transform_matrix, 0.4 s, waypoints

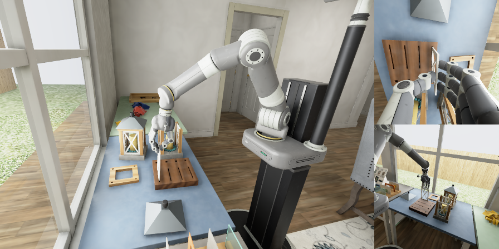R 595 -172 211, 15 -2 -99, 98 -12 15, 0, tips 0 -12 175, 30 10 178, 0 10 178, -30 10 178. Base. Camera 771 648 665, -34 -87 -36, -94 34 6
matrix: 0.122 0.981 0.151 0.595 0.993 -0.120 -0.022 -0.172 -0.004 0.153 -0.988 0.211; gripper: 0.000; thumb: 0.000 -0.012 0.175; index: 0.030 0.010 0.178; middle: 0.000 0.010 0.178; ring: -0.030 0.010 0.178
base: 0.000 0.000 0.000

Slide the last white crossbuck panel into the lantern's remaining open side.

matrix: 0.523 0.847 0.100 0.570 0.836 -0.486 -0.253 -0.197 -0.166 0.216 -0.962 0.265; thumb: 0.000 -0.002 0.170; index: 0.030 0.004 0.176; middle: 0.000 0.004 0.176; ring: -0.030 0.004 0.175
